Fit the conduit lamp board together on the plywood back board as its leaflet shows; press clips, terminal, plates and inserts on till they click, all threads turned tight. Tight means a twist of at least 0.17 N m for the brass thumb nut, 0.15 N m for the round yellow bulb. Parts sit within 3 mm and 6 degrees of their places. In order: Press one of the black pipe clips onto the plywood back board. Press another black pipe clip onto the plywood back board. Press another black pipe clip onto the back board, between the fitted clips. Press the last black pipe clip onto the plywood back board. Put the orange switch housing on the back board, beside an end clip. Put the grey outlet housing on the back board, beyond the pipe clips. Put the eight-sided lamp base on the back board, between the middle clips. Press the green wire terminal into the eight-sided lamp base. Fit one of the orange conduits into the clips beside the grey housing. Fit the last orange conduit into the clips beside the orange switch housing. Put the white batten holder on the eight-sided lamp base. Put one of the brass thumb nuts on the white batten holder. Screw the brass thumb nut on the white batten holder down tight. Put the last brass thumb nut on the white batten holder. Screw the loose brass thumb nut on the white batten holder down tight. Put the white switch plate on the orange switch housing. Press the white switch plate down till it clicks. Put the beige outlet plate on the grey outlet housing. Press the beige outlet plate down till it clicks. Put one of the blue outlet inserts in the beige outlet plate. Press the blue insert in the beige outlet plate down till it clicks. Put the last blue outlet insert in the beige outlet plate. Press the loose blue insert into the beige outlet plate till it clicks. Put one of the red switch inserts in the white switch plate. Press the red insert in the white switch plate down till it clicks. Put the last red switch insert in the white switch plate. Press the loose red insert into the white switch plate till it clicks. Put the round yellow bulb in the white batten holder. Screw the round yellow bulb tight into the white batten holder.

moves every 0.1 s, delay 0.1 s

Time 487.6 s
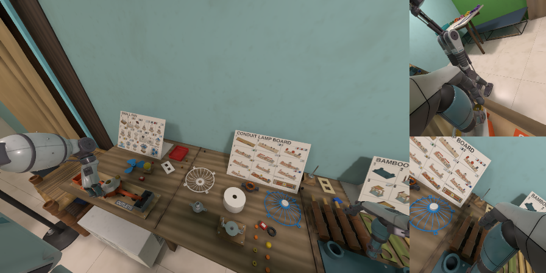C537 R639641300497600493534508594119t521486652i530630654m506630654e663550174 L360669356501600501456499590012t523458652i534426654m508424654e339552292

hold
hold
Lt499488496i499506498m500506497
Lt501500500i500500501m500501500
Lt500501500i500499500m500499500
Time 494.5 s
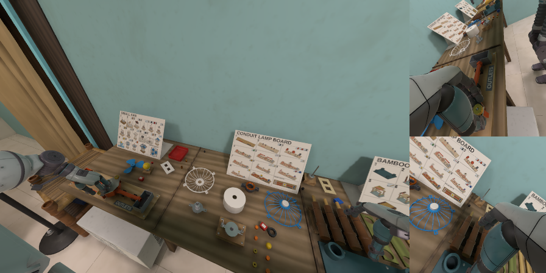C537 R639640299497600493534508594119t521486652i530630654m506630654e663548174 L359668354499600499402499481029t521467653i534418654m509417654e330549264

hold
hold
hold
hold
hold
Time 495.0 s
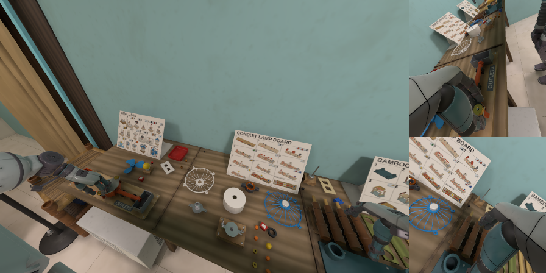C537 R639640299497600493534508594119t521486652i530630654m506630654e663548173 L360668354500600500402500481029t521467653i534418654m509417654e330549263

Lt500498500i500502500m500502500
Lt500497500i500504500m500504500
hold
Lt500497500i500504500m500504500
Lt500497500i500504500m500504500
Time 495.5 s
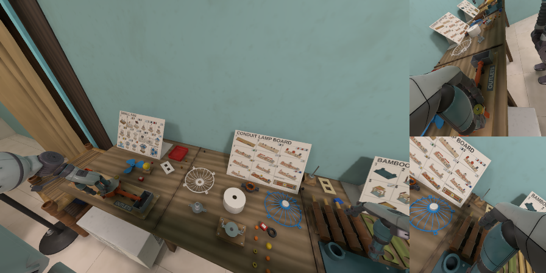C537 R639640299497600493534508594119t521486652i530630654m506630654e663548173 L360668354500600500402500481022t521464653i534421654m509421654e330549263

Li499504500m500504500
Lt500497500i499504500m500499500
Lt500500501i499505500
Lt500502500i500505500
Lt500499500i500502499m500501500
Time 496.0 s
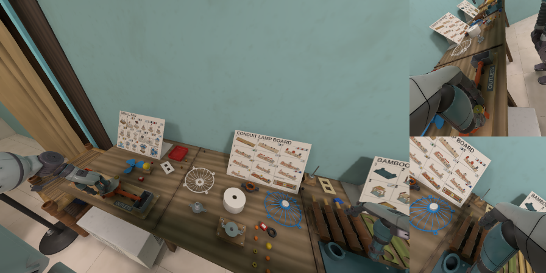C537 R639640299497600493534508594119t521486652i530630654m506630654e663548173 L360668354500600500402500481019t521463653i534425655m509421654e330549263

Lt501489497i499505497m500505498
Lt502478494i498510496m499510496
Lt503477493i498512496m499510496
Lt502481494i498511497m500509497
L500500500500510500500t502480493i497512496m500510496
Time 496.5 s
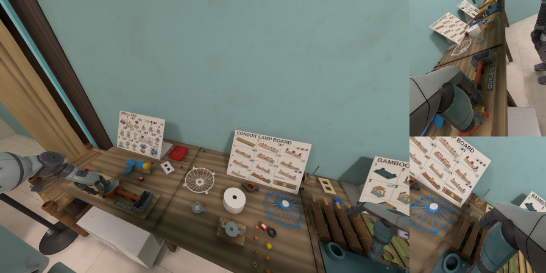C537 R639640299497600493534508594119t521486652i530630654m506630654e663548173 L360668354500600500402500481013t521459653i534427654m508423654e330549263

L500500501500527500500t503477492i497512496m500512496
L501500502500540500500t502480493i498511496m499511496
L501501502499544501500t501478492i498512495m499511495
L501501502499545501500t499476491i497513495
L501500501499545501500
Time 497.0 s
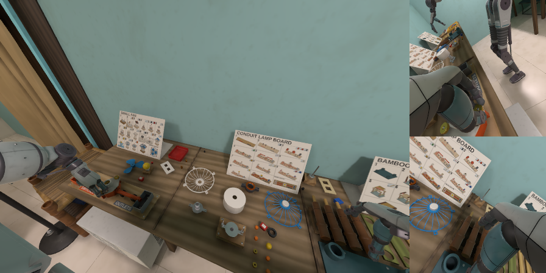C537 R639640299497600493534508594119t521486652i530630654m506630654e663548173 L359668354500600501412500547012t527458652i534426654m507426653e334550280

L501500501499545501500t495477491i497514495m501509496
L500500501499545501500e512499530
L501500502499535501500
L501500502499517501500t491478492i498511496
hold
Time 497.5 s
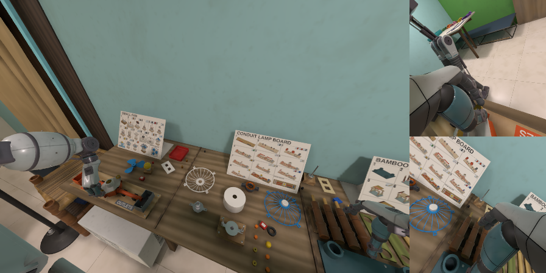C537 R639641301497600492534508594119t521486652i530630654m506630654e663550174 L360669356501600500457500590010t529457652i534428654m508424653e340551293

L501500502500502501500t489479492
hold
hold
Lt494489497i499506498m500506498
Lt501500500i500499500m500501500
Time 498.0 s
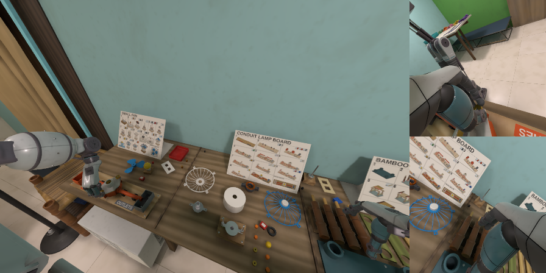C537 R639641301497600493534508594119t521486652i530630654m506630654e663550174 L360669356500600500458500591011t527457652i534428654m508423654e340551293

Lt501500500m500501500
L501501501500500500500t501500500i500499500m500500499
Lt499501500m500499500
Li500499500m500499500
Lt498506500i499495500m500495500
Lt495508500i499491500m501493500
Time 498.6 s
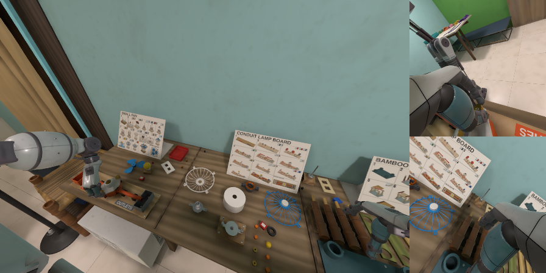C537 R639641301497600493534508594119t521486652i530630654m506630654e663550174 L360669356500600500458500591017t529460652i534424654m508421654e340551294

Lt492510500i499491499m501493500
Lt492508501i500496500m501498501
L500499500500487500500t493506501m500502501
L500498499500463500500t495504501i500501501
L499498498500447499500t499500500i500501500m500502500
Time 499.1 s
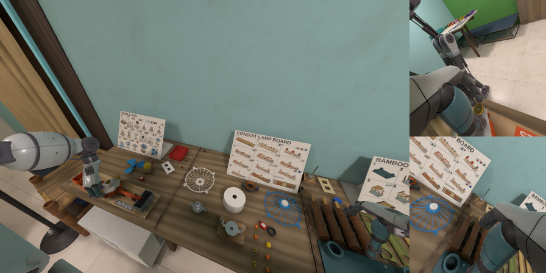C537 R639641300497600493534508594119t521486652i530630654m506630654e663550174 L360668356499600500437499578034t519471653i533416655m509417655e338551290

L499499497501441499500t502497500e484498456
L499499498501440499500t503496500
L499499498502441498500e484499443
L500500499502454498500
L500501499502478498500
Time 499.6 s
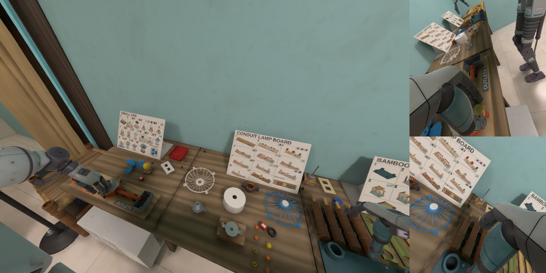C537 R638640299497600493534508594119t521486652i530630654m506630654e663548173 L360668354499600498401499486029t521467653i533417654m509418654e330549265

L500501500502494499500
hold
hold
Lm500499500
L500500500
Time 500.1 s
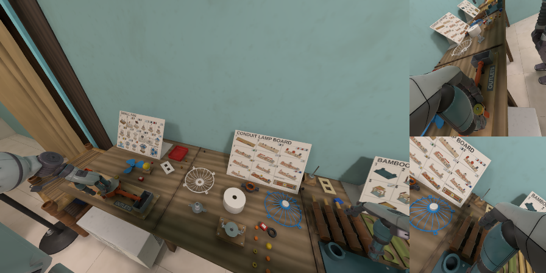C537 R639640299497600493534508594119t521486652i530630654m506630654e663548173 L360668354500600500402500480029t521467653i533417654m509418654e330549262

Lt500497500i500502500m500503500
Lt500495500i500504500m500505500
Lt500495500m500505500
Lt500495500i500504500m500505500
Lt500495500i500504500m500505500
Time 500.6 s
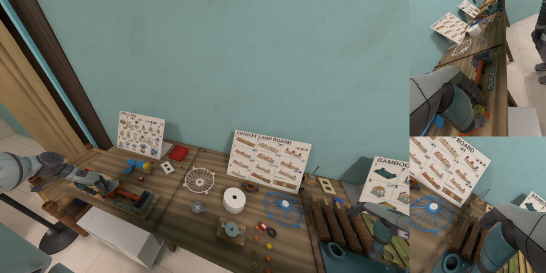C537 R639640299497600493534508594119t521486652i530630654m506630654e663548173 L360668354500600500402500480020t521462653i533421654m509422655e330549262

Lt500501500i500505500m500500499
Li500505500m500499499
Lt500501499i500505500
Lt501492498i500502499m500504499
Lt502481495i499506497m499509497
Lt503472491i498511495m499513495
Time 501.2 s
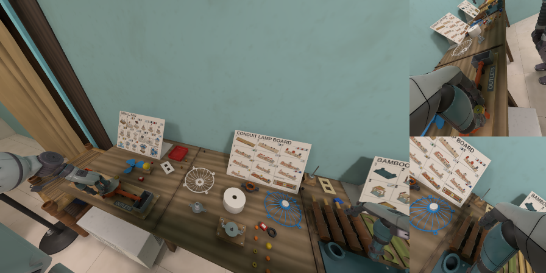C537 R639640299497600493534508594119t521486652i530630654m506630654e663548173 L360668354500600500402500480017t521461653i534425655m509423654e330549262

Lt502476492
L500500500500510500500
L500501501500528500500t502477492
L500501502499540500500t502476492
L501501502499544501500t501474491i498512496m499512495
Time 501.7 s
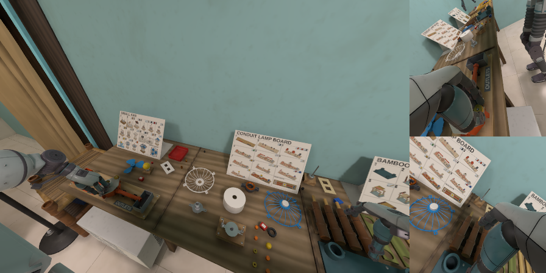C537 R639640299497600493534508594119t521486652i530630654m506630654e663548173 L359668354500600501400500508013t524459653i534426654m509424654e332550272

L501501501499545501500t498475491
L500501500499545501500t495475491i497513496m500510496
L500501500499545501500t492476491i497514495
L500501500499545502500e512500530
L500501500499535502500t489477491i497516494m501508496
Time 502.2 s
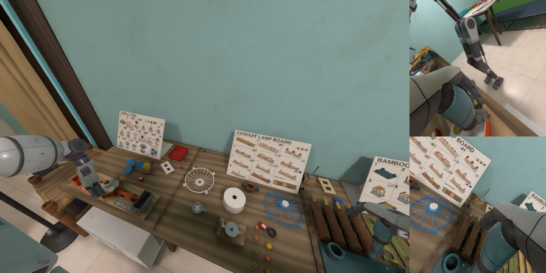C537 R639640299497600492534508594119t521486652i530630654m506630654e663549173 L359668355501600501439500579010t532456653i534424655m507428653e338551289

L500501501499517501500t487477491i498513496m501510496
hold
Lt485478491
hold
L500502500t494489497i498507498m500505498
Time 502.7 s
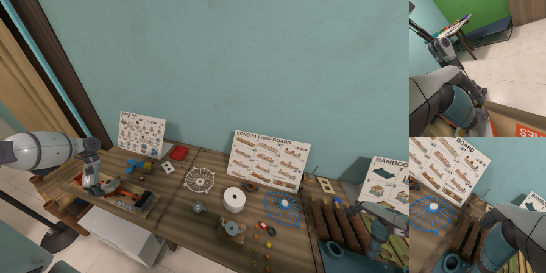C537 R639641301497600493534508594119t521486652i530630654m506630654e663550174 L360668356500600500458500591010t530456653i534425655m508426654e340551293

Lt502500500i500501500m500501500
Lt502500500i500500499m500500499
Lt501500500m500499500
Li499500500m500498500
Lt499500499i499499500m500498500
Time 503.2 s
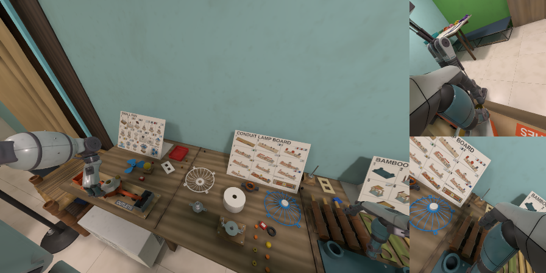C537 R639641300497600493534508594119t521486652i530630654m506630654e663550174 L360669356500600500459500591013t532458653i535424654m508425654e340551293

Lt499504499i499495500m500494500
Lt494509500i500493500m501491501
Lt490510501i500494500m501491501
Lt488509500i500498500m501497500
L500496500t490507500m501501500
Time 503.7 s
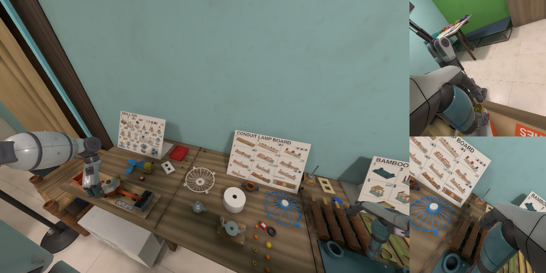C537 R639641301497600493534508594119t521486652i530630654m506630654e663550174 L360669356500600500459500591028t527465653i534417655m508416654e340551293

L500488500t493504500
L500481500t500499500
L500477500t503496500
L500478500t504496500
L500481500
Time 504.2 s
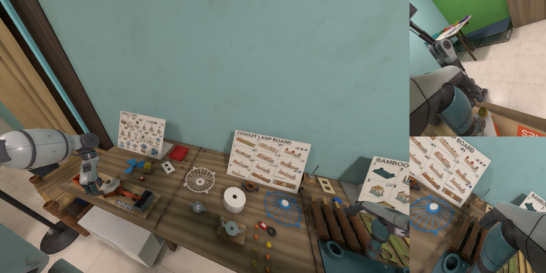C537 R639641301497600493534508594119t521486652i530630654m506630654e663550174 L360661356500600500459500591032t519469653i534417655m509417654e338551289

L500488500
L500495500
hold
hold
L507500506500496500500t501502500i500497500m500497500
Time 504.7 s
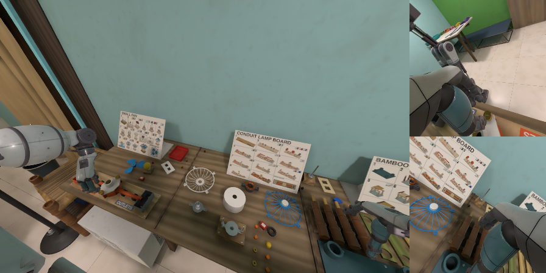C537 R639641300497600493534508594119t521486652i530630654m506630654e663550174 L360656356500600500459500591030t521467653i534417655m509417654e337550287

L514501512500491500500t501506500i500494500m500494500
L520501517500486500500t500509500i500491500m500491500
L525501521500483500500t500511500i500490500m500490500
L527501523500482499500t500511500i500489500m500489500
L526501523501482499500t500511500i500489500m500489500
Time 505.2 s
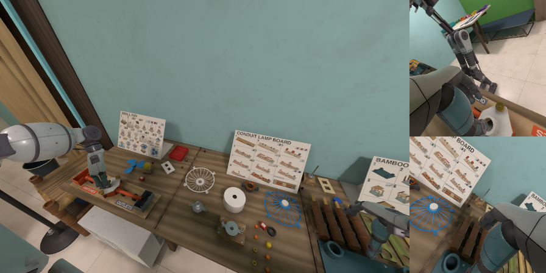C537 R639641300497600493534508594119t521486652i530630654m506630654e663550174 L371656365500600499436500577054t521479653i534405655m509404654e340550294

L526500522501482499500t500509500i500491500m500491500
L527500522501481499500e506497513
L527501523501481500500e506497512
L528500524501481500500
L527502522500482499500
